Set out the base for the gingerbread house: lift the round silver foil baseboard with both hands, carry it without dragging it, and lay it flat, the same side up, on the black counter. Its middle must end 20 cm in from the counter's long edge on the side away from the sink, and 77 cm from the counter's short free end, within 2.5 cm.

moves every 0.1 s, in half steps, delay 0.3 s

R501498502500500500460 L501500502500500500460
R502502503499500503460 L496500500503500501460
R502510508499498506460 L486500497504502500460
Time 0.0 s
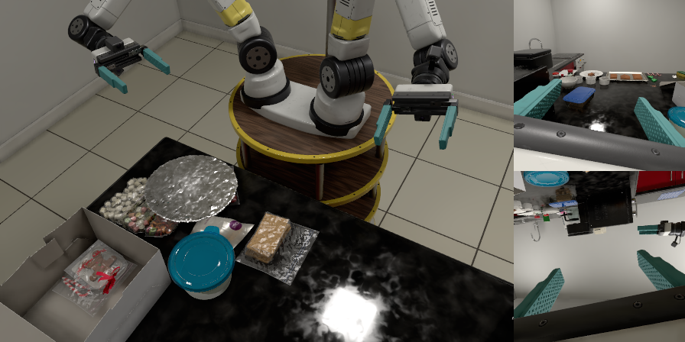C547 R422644465569510429571510570110e440595557 L560647402458507410413524543110e557585522

R501520513497496511460 L468502489511504498500
R502532518496496517460 L443506483521506499460
R500542523495496522470 L421510485527510498466
R501548525495494526500 L405518490528510497500
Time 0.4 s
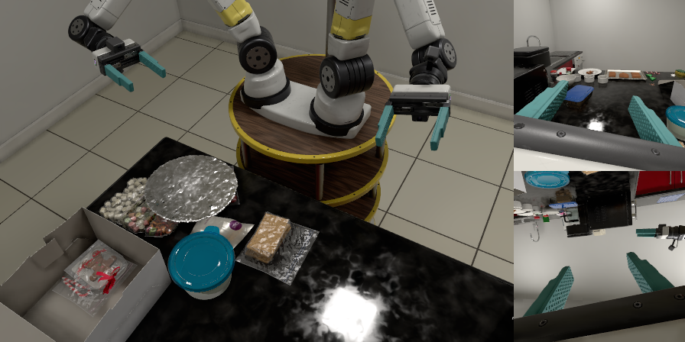C547 R422645466570512429570513571071e439595557 L557648401457510410414523544081e557585522

R501548525495492526500 L400528501528510497500
R500546523495492526500 L400538512529510498500
R501544521495494526500 L403544522529510498500
R501542521497494525500 L406548530528510497500
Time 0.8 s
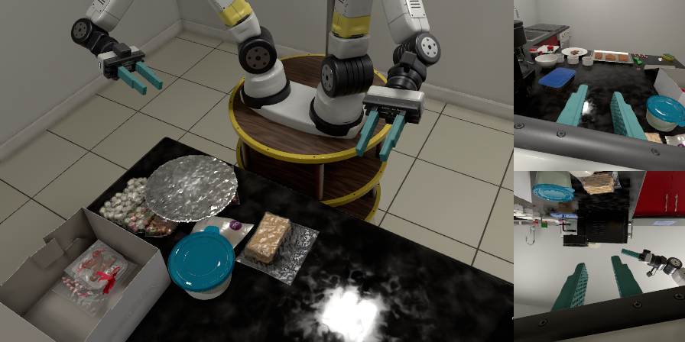C547 R422655471570521431563527573037e439596557 L538651397451528417417515554036e556586526

R501542521497494525500 L409554535528510497500
R502542518495494526500 L414560539529510498500
R502542518494492529500 L418562543531510497500e498496466
R502544518494492529500 L421560544531512497500e495496458
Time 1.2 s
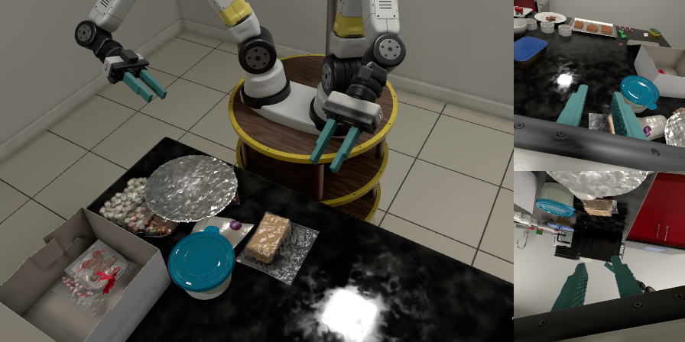C547 R421665475568532434553541574037e439596558 L517661402446546429422504562036e556586527

R501544516494492529500 L426554536534512498500
R499544514496492531500 L427546526537512499500
R500544512494492532500 L431542521536512497500
R501542513494492532500 L435538521536512497500
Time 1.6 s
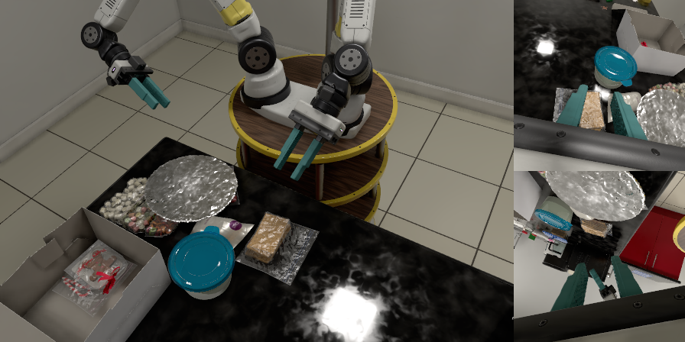C547 R421675479563543436539554574037e440595558 L498675411442562447427490568036e556585521

R500540512494492532500 L442536520536512497500
R501538509496492531500 L448536518536512497500
R500536507496492531500 L453534519537512499500
R499534506494492532500 L458532519535512500500
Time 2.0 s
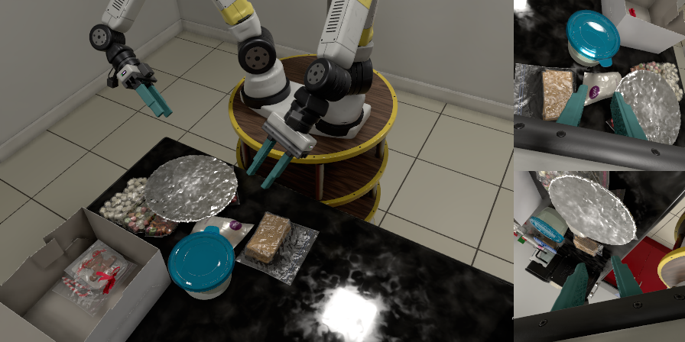C547 R421684481557553437522564574037e443594559 L484683415440574468432475569036e557585504

R500534504494494532500 L462532519534512498500
R501532502494494532500 L467530518536512497500
R500530500494492532500 L473528517536512497500
R500528500494492529500 L478528518534512498500
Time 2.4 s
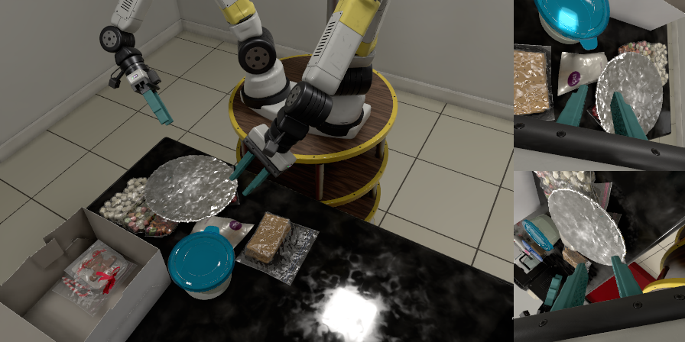C547 R420693483545563437499571571037e446592559 L472692419440580498439456565036e559590483

R500526500494492529500 L484524517531510497500
R501520497495494526500 L490520513528508497500
R501514497497496518500 L495514510521508499500
R502508499497498511500 L498508508513506499500
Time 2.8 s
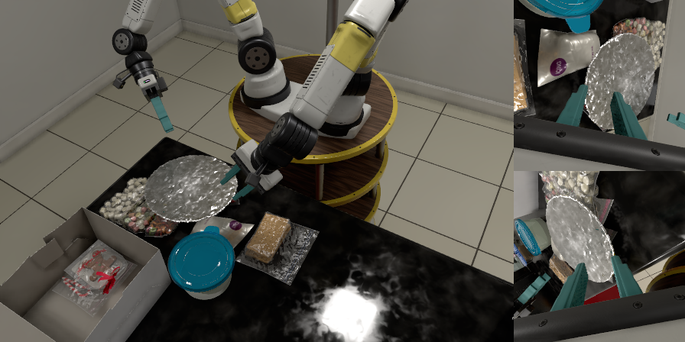C547 R420700482533570436478571567037e450591560 L466699423443579525443441557036e556598464

R501504502499498506500 L499502506507502500500
R501500502499500503500
hold
R501498502500500500500
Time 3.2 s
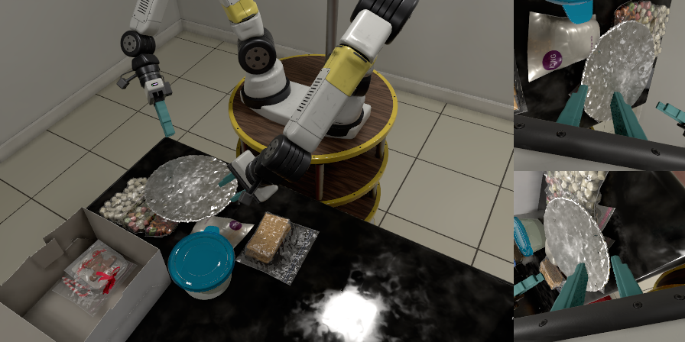C547 R420703482526572435467570564037e452590560 L464702425446575538444434551036e554605454

R501500502
hold
hold
hold
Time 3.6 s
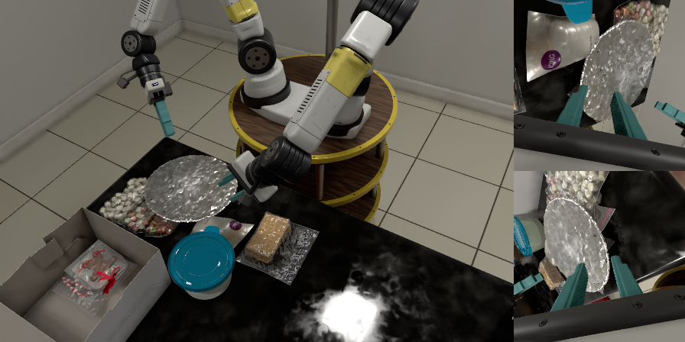C547 R420703482526572435467569564037e452590560 L464701425446575539445434550036e554605453

R504498502 L502498503
hold
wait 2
R503502501 L503504501
R505510497 L503512501
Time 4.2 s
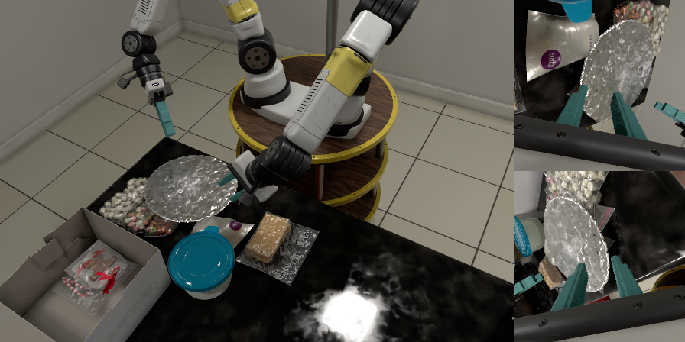C547 R420703482526572435467569564037e452590560 L464701425446575539445434550036e554605454

R510522489 L501526502e504516479
R515532482 L499536503
R517542473499500503500 L491546505499500503500
R519546470500500504500 L486550511500500504500
R517542471 L481544514
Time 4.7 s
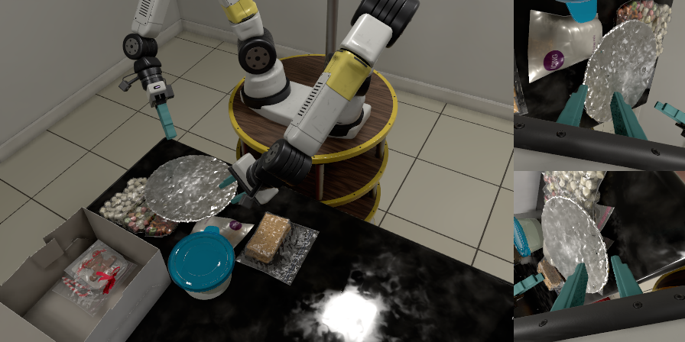C547 R421706480526572435467569564037e450591559 L464705425446575539445434550036e554607452

R514532473 L482534516
R508522483 L485522514
R506512491 L491512508
R504504495 L496506505
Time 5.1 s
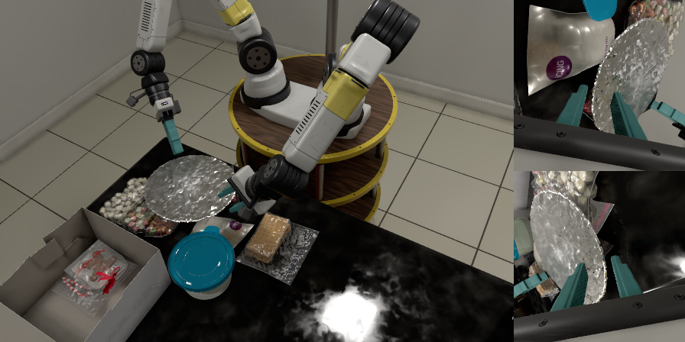C547 R425715473525572436466569564037e441594556 L461715426444573539446432550036e553612446

R502500499
hold
R501498502498500501496 L501498502500500500496
hold
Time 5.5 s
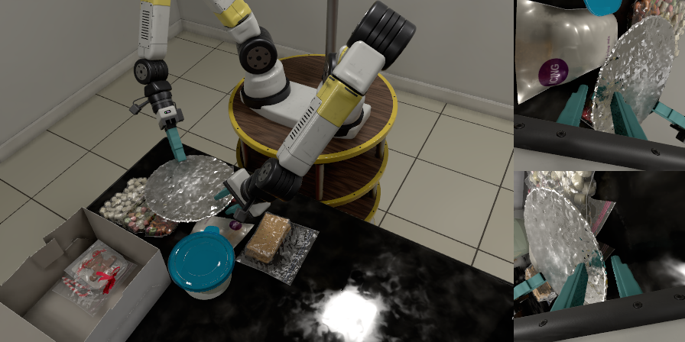C547 R426719470525572436466569564037e437596554 L459719428444573539446432550036e551613444

hold
L503498501498500501496
R501500502500500500496
R502500503500500500496 L501498502500500500496
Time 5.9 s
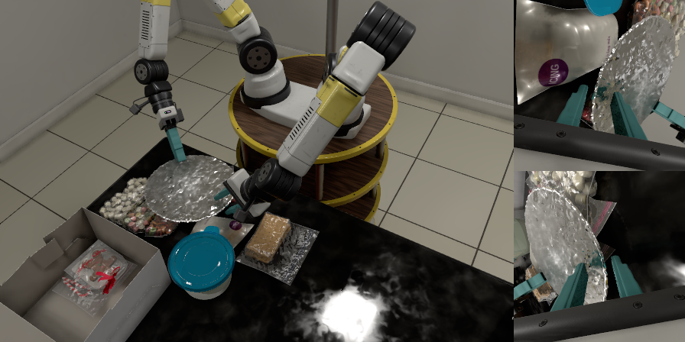C547 R426719470524572435465569564037e437596555 L459719428444573539446432550032e551613444

R501498502500500500496
R501498502500500500496 L501498502500500500496
R501498502500500500496
R501498502500500500496 L501498502500500500496
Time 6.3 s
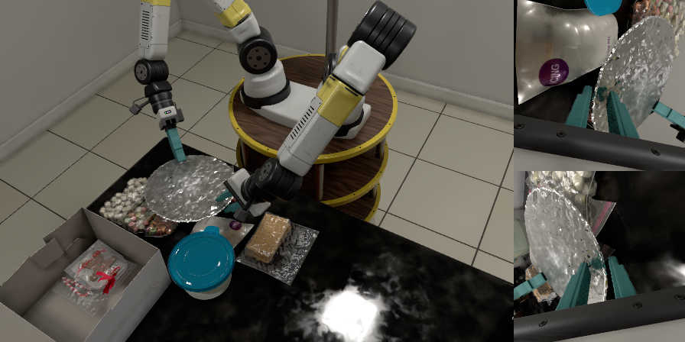C547 R426719470525572435465569564029e437596555 L459719428444573538446433550024e551613444

R501498502500500500496
L502500503500500500496
R503500501500500500496
L501500502500500500496
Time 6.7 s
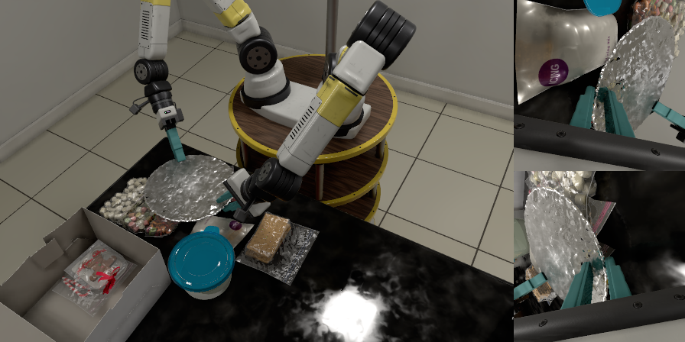C547 R426719471525572435465569564021e437596555 L459719428444573539446433550017e551613444

R503498501500500500496 L501498502
R503492501 L501492502
R503482501501500502506 L499482503497500499506
R502468503 L500466504
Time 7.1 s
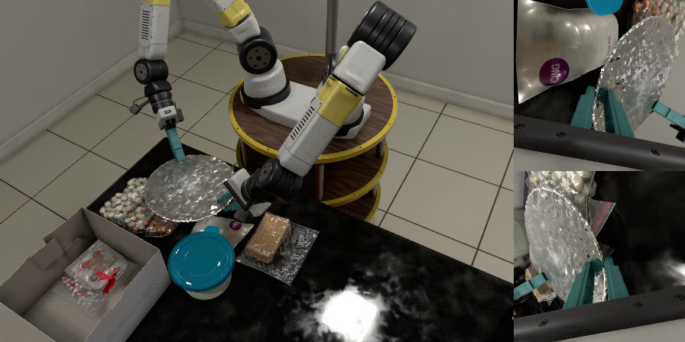C547 R426719471525572435465569564018e437596555 L459719428444573539446432550017e551613444

R504456502 L501454506
R504450502 L503448505500502500500
R505450504 L501450506e505484520
R503462505 L501462506
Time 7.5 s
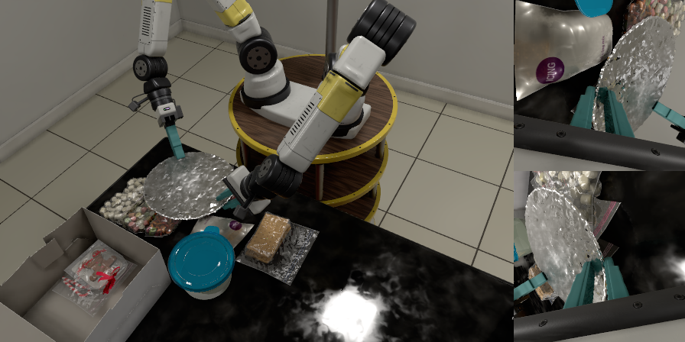C547 R426716471524572435466569564017e442594555 L459716428444573538446433550017e552611446

R504476502 L503476505
L502488503
hold
L499498503
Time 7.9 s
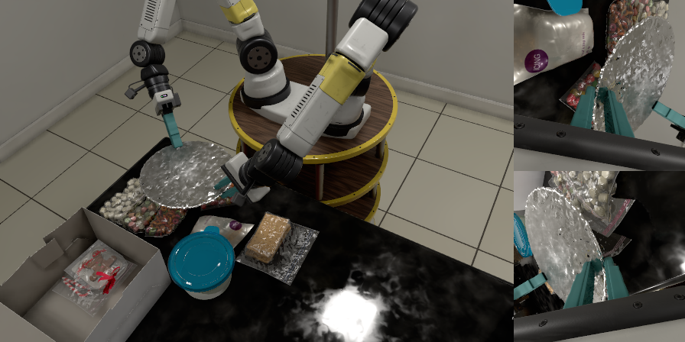C547 R426705471524572435465569564017e452590557 L459705429444573539446432550016e553607451

hold
R503498501 L502498503
R509494495500498500500 L509496499500498500500
R515490486500496500500 L519490493500496500500
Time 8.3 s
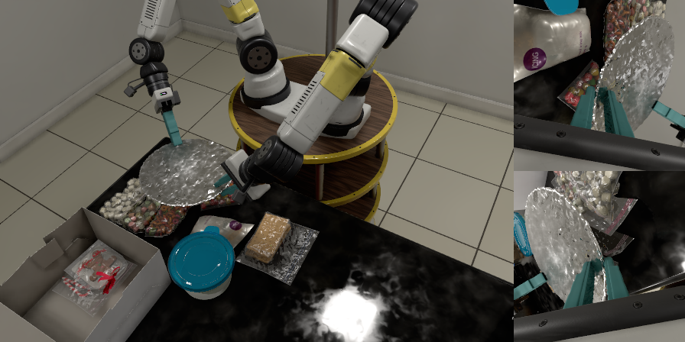C547 R426704471524572435465569564017e453590557 L459704429444573539446432550016e553606452

R529484471500492500500 L539484483499492498500
R543480455503486501500 L559478473499488498500
R557478439504482500500 L577478462502484499500
R565480430503480498500 L589482457505480497500
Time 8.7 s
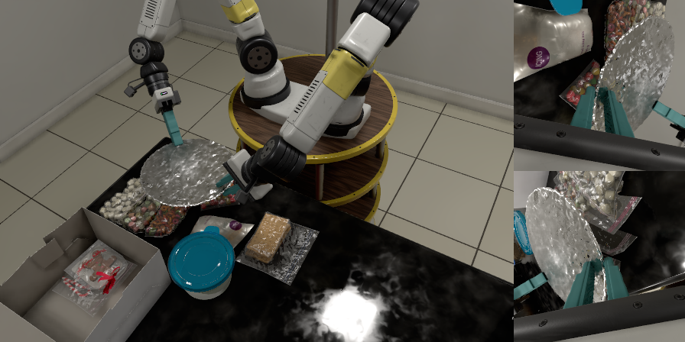C547 R428703470526572436465569563017e453590557 L461703428444573538445432549016e554605453

R569482425503480498500 L594484454504480495500e536492520
R570486424505480497500 L595488456504480495506
R574488422505478497500e456522452 L597492455504478495500
R573492420502478496500 L594494454502478496500
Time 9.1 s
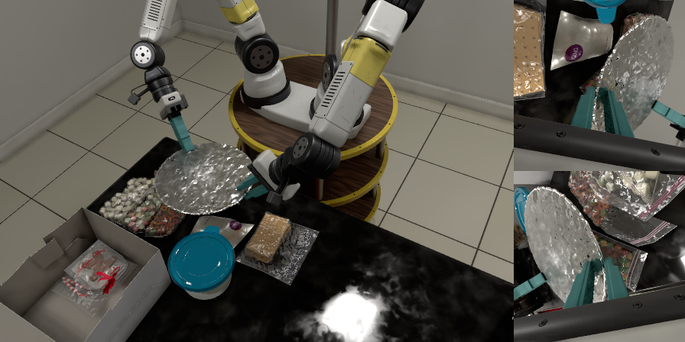C547 R438699458534573441458568560017e452590553 L477698420440573533439432541016e560602459

R573496420501478497500 L592496455503480498500
R573498420500478500500 L592500455502480499500
R573498420498480501506 L589502454499480498500
R574500422498480501500 L587502458499480498500
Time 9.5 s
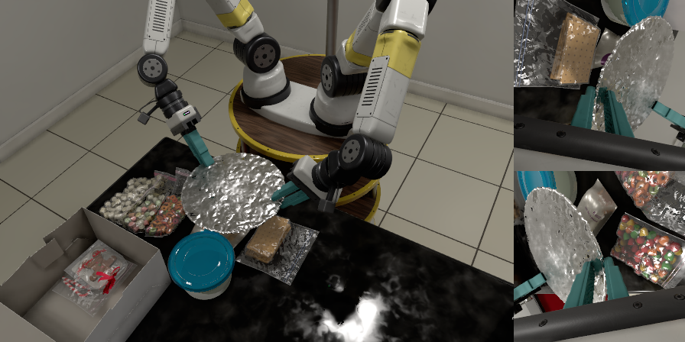C547 R454696440544574450451567555017e444594543 L498696409438574525432433529016e567600463

R574502422500480500500 L587504458500478500500e530512496
R574504422500480500500 L584506458500478500500e532514492
R572506423497480499500 L583506459499480498500e527516490
R572508423497480499500 L581508460499480498500
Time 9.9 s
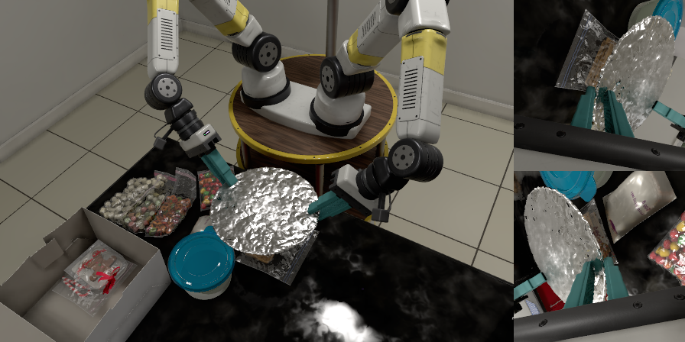C547 R469696423552575458442567547017e440600527 L518696399435574516428433517016e572601464

R572512423500480500500 L578514459500480500500
R572516423500482500500 L576518460502482499500
R572522425502482499500 L575522461503482498500
R568528428506482499500 L571528463506482499500
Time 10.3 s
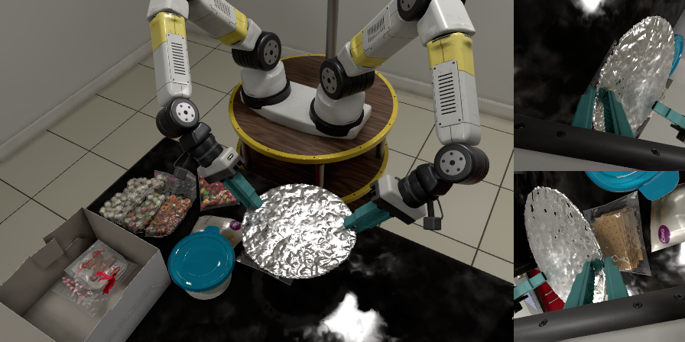C547 R485698405558574466436567538017e440609508 L536698389433574505426433506016e579604462

R567538430509484499500 L567540464509482499500
R563548435509484499500 L562548467511484498500e531550460
R554560446508486498500 L551558473510486496500
R543566459505490497506 L537564480506490499500
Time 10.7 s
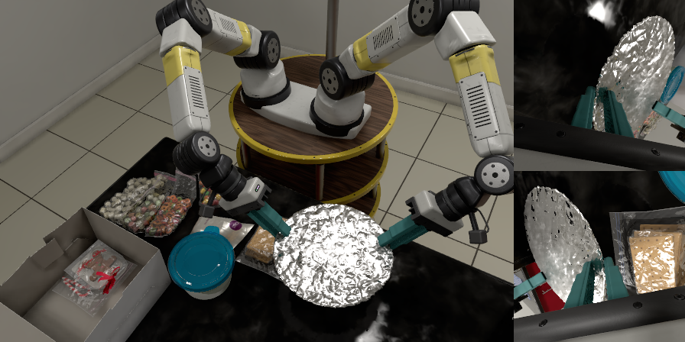C547 R500702388562575478431566530017e448623487 L553703379433574498426433493016e585610457

R528560476 L521560489502494499500
R514550489500498500500 L510550496502496499500
R508534498 L501534502
R503522501 L498522501
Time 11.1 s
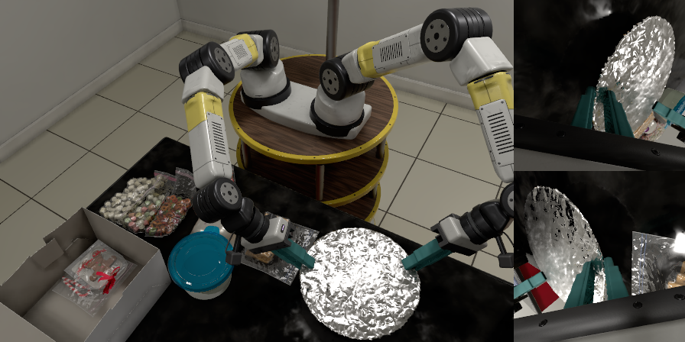C547 R511715376565575490429565527017e459644469 L565715372434575496427435481016e590620450

R502508503
hold
R502500503 L495502503
L495502503500500500506
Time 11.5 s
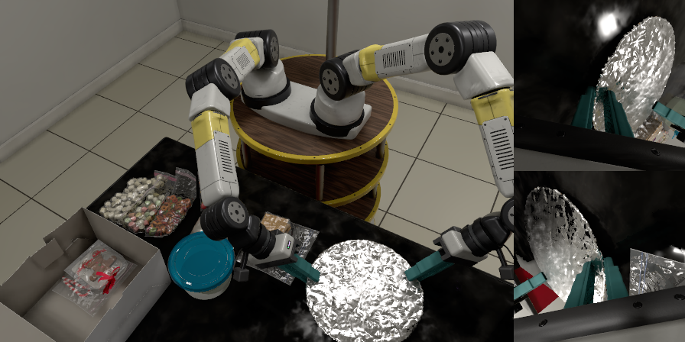C547 R513723374565575491429565527017e460651466 L567723372434575496427435479016e592625447

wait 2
R500498504500500500510 L498498504500500500510
R499496506499500503504 L498496504499500498505
R498496504499500510500 L499498503499500491500
R494500506499500517500 L503502505500502481500
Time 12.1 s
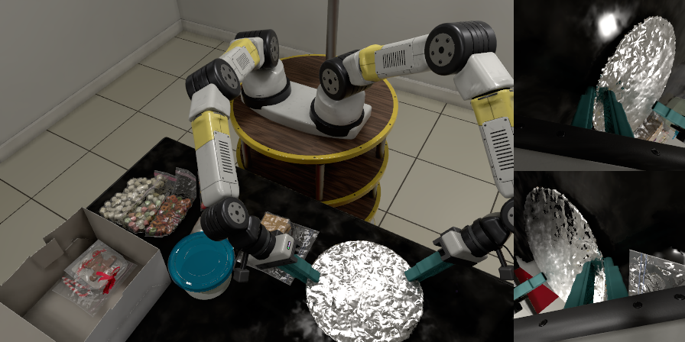C547 R513723374565575490429565526017e460651466 L567724372434575495427435479016e592625447

R491504505500498523500 L508506505499502475500
R493502504501498528500 L508506505497500472500
R496502505499498529500 L505504504497500472500
R496502505500500526500 L505504504498502473500
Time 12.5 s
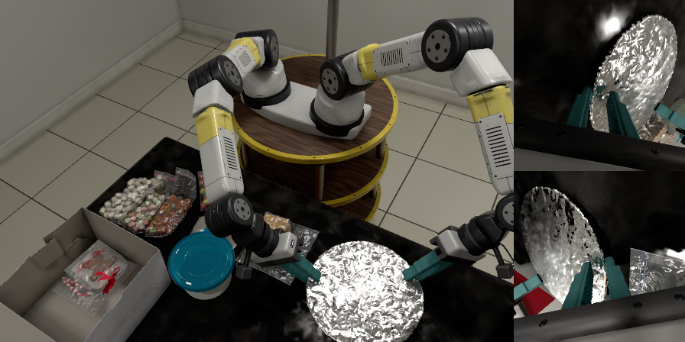C547 R513723374561579490425561526020e463648466 L566723371438578495424438480025e589622448

R498504504499500524500 L502504503499502475500
R498502504499498522500 L503502505498500478500
R496500505 L505500504499500487500
R491498505500500504500 L505498504
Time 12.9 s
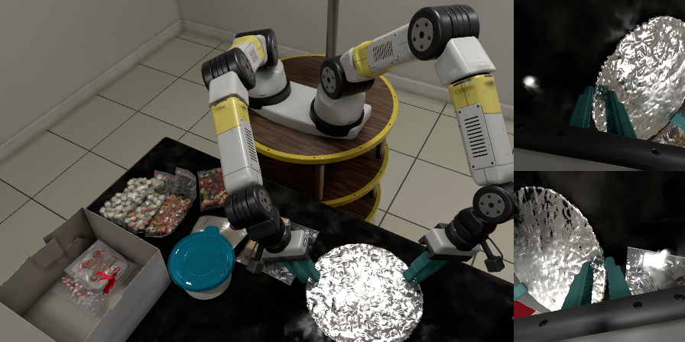C547 R512724374542590491413543525021e472644466 L567725372457590494412456482020e582616449

R493488507 L503490505
R496476509499500498500 L504476510499500503500e510498508
R495456515496500490500 L502456515499500510500
R495438522495500484540 L501438521496500517540
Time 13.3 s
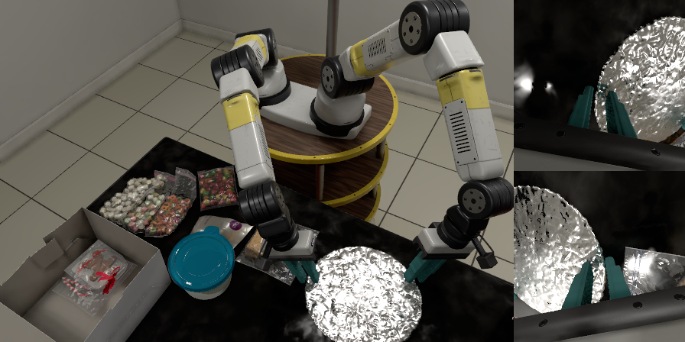C547 R511725374533594491409534525021e476643466 L569725372466594494408466482021e577613450

R495420534493500476540 L497420533494500525540
R499412545493500469540 L494412544496500531540
R499412555493500469540 L493412554496500531540
R500418561493500474540 L491418562493500528540
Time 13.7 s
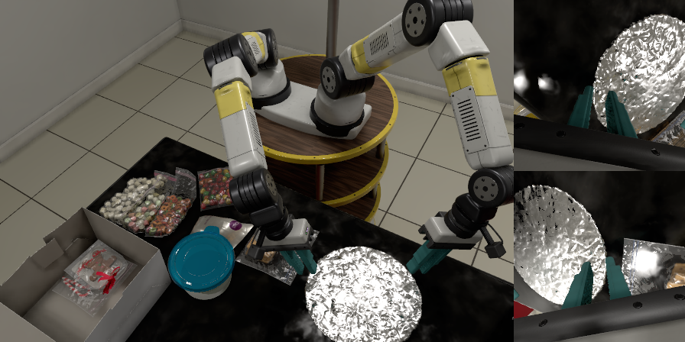C547 R510716377539592489412540524021e471636471 L569717374460591492410460483021e580610455

R500432561495500480540 L493432561495500519540
R499450555497500488540 L493450554498502513540
R499470540500498493540 L496468540500502507523
R500482526501498497531 L498482527
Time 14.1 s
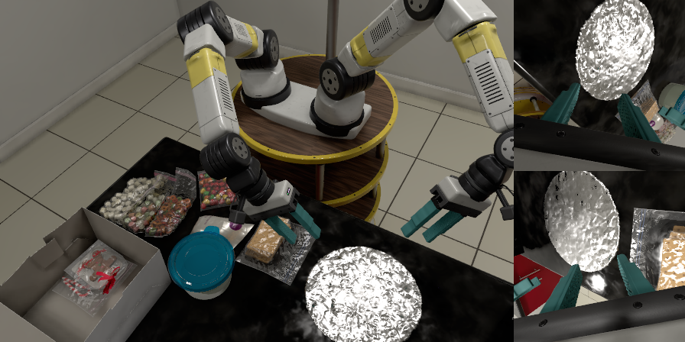C547 R510698388557581484422559521061e458621484 L568698385442580488421441485066e582602468

R497492514 L499492514
hold
hold
hold
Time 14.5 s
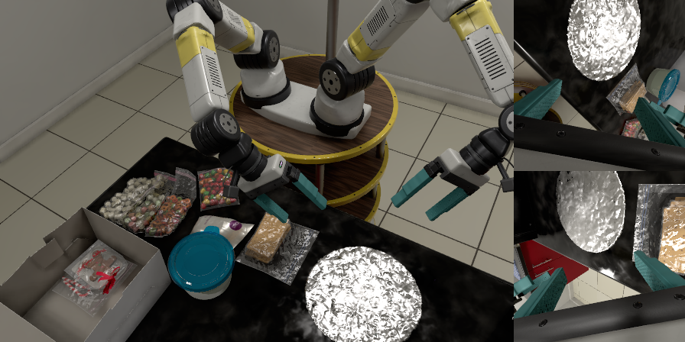C547 R509690396562577483426564520101e453614492 L567690394437577488425436486110e580598475

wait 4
R499498506 L498498504
hold
R498496504
hold
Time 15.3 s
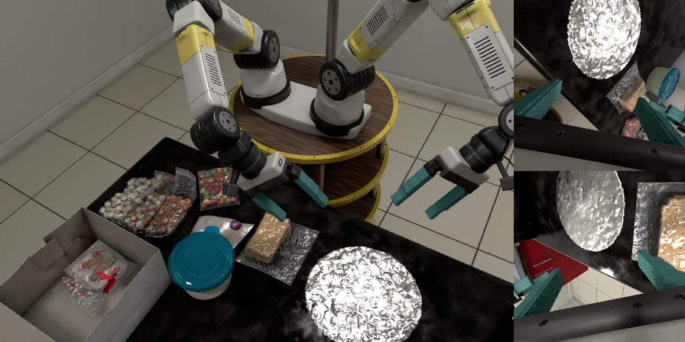C547 R509690397562577483426564520110e453614493 L567690395437577488425436486110e580598475

hold
hold
hold
hold
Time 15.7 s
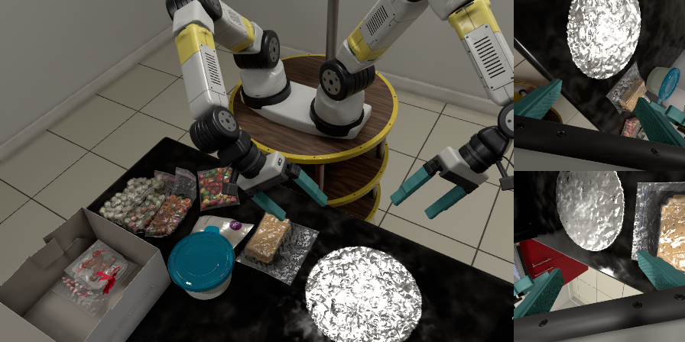C547 R509690397562577483426564520110e453614493 L567690395437577488425436486110e580598476

hold
hold
hold
hold
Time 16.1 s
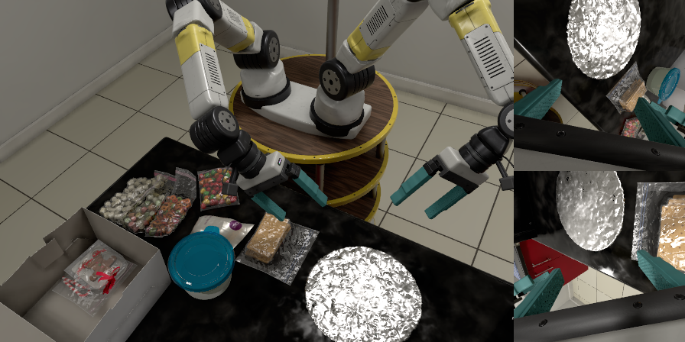C547 R509690397562577483426564520110e453614493 L567690395437577488425436486110e580598476

hold
hold
hold
hold
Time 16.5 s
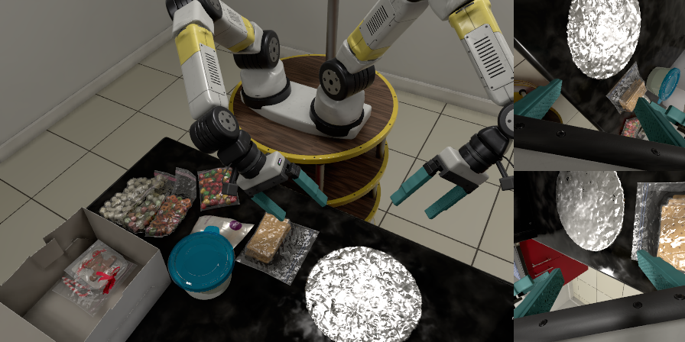C547 R509690397562577483426564520110e453614493 L567690395437577488425436486110e580598476

done
